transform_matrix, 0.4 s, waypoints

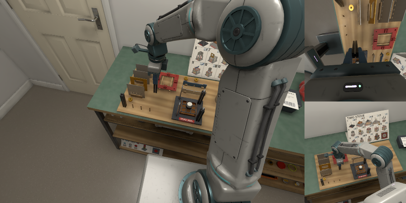R 468 241 210, 0 0 -100, 100 -4 0, 18. Camera -5 164 709, 57 11 -81, 19 -98 0
matrix: 0.038 0.999 0.001 0.468 0.999 -0.038 0.002 0.241 0.002 0.001 -1.000 0.210; gripper: 0.018

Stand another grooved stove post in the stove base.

matrix: 0.046 0.999 0.000 0.519 0.999 -0.046 0.002 0.114 0.002 0.000 -1.000 0.244; gripper: 0.012
